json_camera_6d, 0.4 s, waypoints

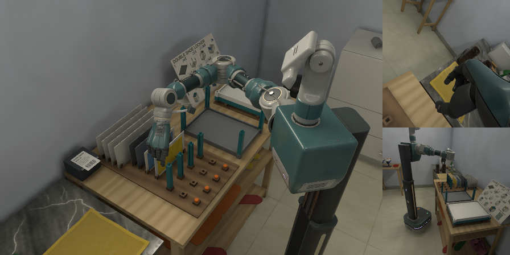R -97 113 1308, 1 77 64, -18 63 -76, 24, tips 15 20 124, 15 74 125, 6 43 74, -10 40 66, -21 39 60. Base. Camera 2010, 0 -77 -64
{"arm": {"position": [-0.097, 0.113, 1.308], "rotation": [0.984, 0.103, -0.144, -0.177, 0.630, -0.756], "gripper": 0.024, "thumb": [0.015, 0.020, 0.124], "index": [0.015, 0.074, 0.125], "middle": [0.006, 0.043, 0.074], "ring": [-0.010, 0.040, 0.066], "little": [-0.021, 0.039, 0.060]}, "base": [0.000, 0.000, 0.000]}

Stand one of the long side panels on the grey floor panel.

{"arm": {"position": [-0.097, 0.174, 1.359], "rotation": [0.984, 0.104, -0.144, -0.177, 0.630, -0.756], "gripper": 0.024, "thumb": [0.015, 0.019, 0.124], "index": [0.015, 0.074, 0.125], "middle": [0.006, 0.044, 0.074], "ring": [-0.010, 0.040, 0.066], "little": [-0.021, 0.039, 0.060]}, "base": [0.000, 0.000, 0.000]}
